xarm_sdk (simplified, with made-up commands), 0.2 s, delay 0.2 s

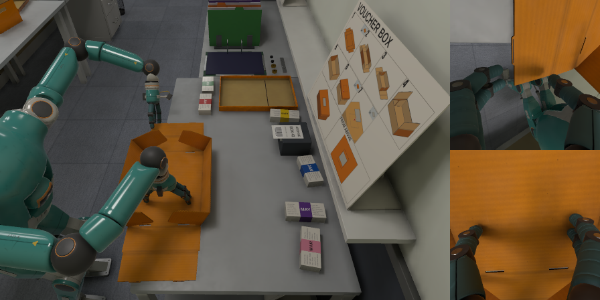R 562 0 17, 1 12 -99, 100 2 1, 126, tips 0 -73 145, 12 71 147, -12 72 146. L 447 396 11, 1 -57 -82, 2 -82 57, 65, tips 0 43 146, 12 -40 146, -12 -37 146. Base. Camera 772 -595 871, -1 70 -72, 100 1 -1
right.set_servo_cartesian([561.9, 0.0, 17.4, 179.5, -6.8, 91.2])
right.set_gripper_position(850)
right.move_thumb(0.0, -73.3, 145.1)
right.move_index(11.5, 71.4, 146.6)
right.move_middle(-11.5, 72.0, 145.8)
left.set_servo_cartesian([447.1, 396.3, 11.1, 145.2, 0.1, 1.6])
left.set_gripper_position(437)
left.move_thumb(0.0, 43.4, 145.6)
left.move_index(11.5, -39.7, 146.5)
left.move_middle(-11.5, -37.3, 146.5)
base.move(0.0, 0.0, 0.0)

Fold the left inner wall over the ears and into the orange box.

right.set_servo_cartesian([561.9, -0.8, 2.7, 180.3, -6.7, 91.2])
right.set_gripper_position(758)
right.move_thumb(0.0, -63.3, 149.1)
right.move_index(11.5, 70.5, 146.5)
right.move_middle(-11.5, 60.0, 149.3)
left.set_servo_cartesian([451.8, 365.6, 47.0, 145.3, 0.1, 1.7])
left.set_gripper_position(333)
left.move_thumb(0.0, 37.0, 145.6)
left.move_index(11.5, -34.7, 146.5)
left.move_middle(-11.5, -34.0, 146.5)
